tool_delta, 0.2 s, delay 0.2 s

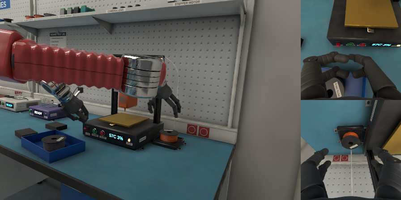R 79 190 915, 25 87 44, -87 0 49, 111, tips 18 -64 147, 18 64 147, -18 64 147, -18 -64 146. L -296 256 903, 31 77 56, 88 -1 -48, 0, tips 1 0 147, 18 -11 108, -18 -11 108, -18 11 108. Camera 1226, 1 15 99, 100 -6 0

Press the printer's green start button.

R500500500500500500501t500500500i500500500m500500500r500500500 L505500481500500500500t500500500i500500500m500500500r500500500
